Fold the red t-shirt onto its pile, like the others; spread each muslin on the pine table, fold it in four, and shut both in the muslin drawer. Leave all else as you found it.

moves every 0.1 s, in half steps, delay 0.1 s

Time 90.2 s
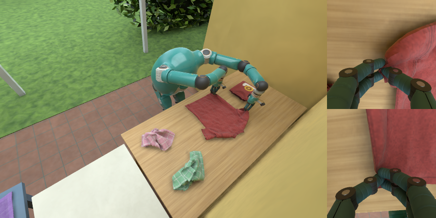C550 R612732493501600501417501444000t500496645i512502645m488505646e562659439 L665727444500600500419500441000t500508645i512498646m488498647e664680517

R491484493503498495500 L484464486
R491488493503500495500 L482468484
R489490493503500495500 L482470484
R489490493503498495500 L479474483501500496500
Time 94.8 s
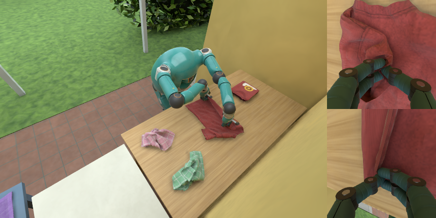C550 R592734479538588528429547448000t500497645i512502645m488505646e520671408 L620733411530594518425535444000t500508645i512498646m488498647e603678475

R489502495 L506504501
R491502495 L506504501
R491502493 L508502503
Re494490499
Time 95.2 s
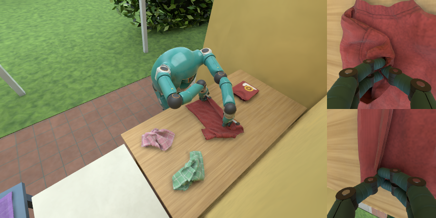C550 R590735477538588528429547448000t500497645i512502645m488505646e518671407 L622734411530594518425535444000t500508645i512498646m488498647e606678475

hold
L500500500
hold
hold
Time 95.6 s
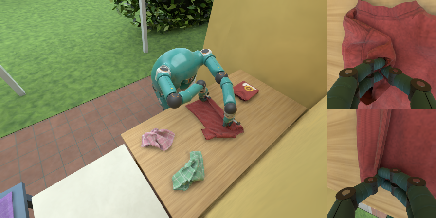C550 R590735477538588528429547448000t500497645i512502645m488505646e517670407 L622734411530594518425535444000t500508645i512498646m488498647e608679476

Rt500523484i500485491m500481489 Lt500476485i500518489m500520488
Rt500505495i500501498m500496496 Lt500493494i500501496m500502495
Rt500486500i500515502m500512500 Lt500510500i500485500m500485499
Rt500481501i500519502m500516500 Lt500514501i500481501m500481500
Rt500479502i500520503m500517501 Lt500517503i500480502m500480502
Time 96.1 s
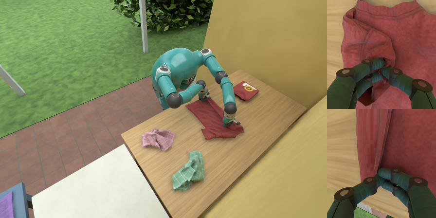C550 R590735477538588528429547448000t500494643i512505644m488508645e517670407 L622734411530594518425535444000t500509643i512495645m488495645e608679476

Rt500490501i500510501m500508501 Lt500508501i500490501m500490501
Rt500498500i500503500 Li500497500m500497500
Ri500499500 Lt500499500i500501500m500501500
Rm500499500
hold
